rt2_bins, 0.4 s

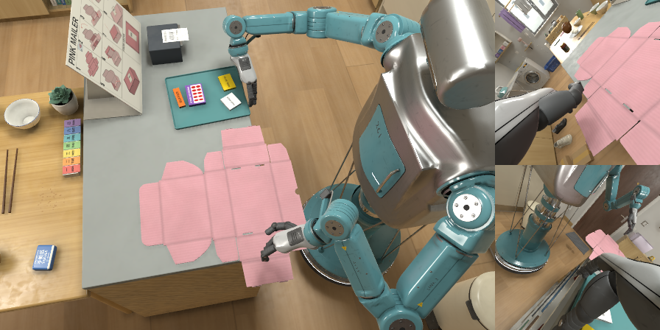R 425 -394 834, 0 2 -100, -16 99 2, 96, tips 15 -12 123, 21 101 126, 4 106 126. L 429 199 930, -10 7 -99, -100 0 10, 2, tips 55 -89 70, 21 -106 124, 4 -106 125. Base. Camera 612 421 1907, -11 -44 -89, -98 18 4

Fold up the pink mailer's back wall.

0 146 141 128 128 128 116 0 128 128 128 128 128 128 128 128 128 128 128 128 128 128 128 250 128 128 128 128 128 128 128 128 128 128 128 128
